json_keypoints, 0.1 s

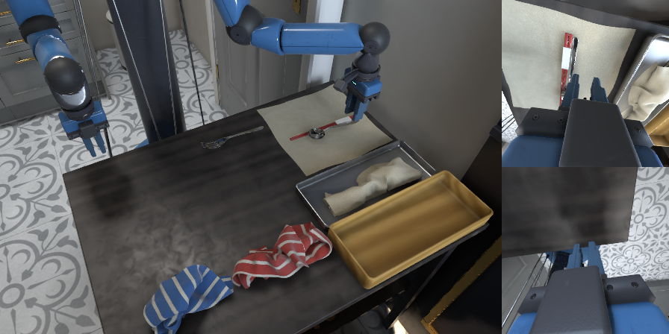R 376 -26 83, 0 -1 -100, 51 -86 0, 14. L 231 645 81, 0 0 -100, 88 47 0, 24. Base. Camera 1043 378 790, -65 -1 -76, -2 100 -1
{"right": {"points": [376.2, -25.7, 202.6, 367.4, -11.7, 82.5, 384.6, -40.9, 82.6]}, "left": {"points": [230.6, 645.3, 201.3, 250.3, 655.5, 81.3, 211.4, 634.6, 81.3]}, "base": [0.0, 0.0, 0.000]}

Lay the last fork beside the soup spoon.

{"right": {"points": [376.5, -26.1, 202.4, 367.7, -12.0, 82.4, 384.8, -41.2, 82.5]}, "left": {"points": [250.5, 625.6, 201.7, 270.5, 635.3, 81.7, 231.0, 615.4, 81.7]}, "base": [-2.6, 11.4, 0.022]}
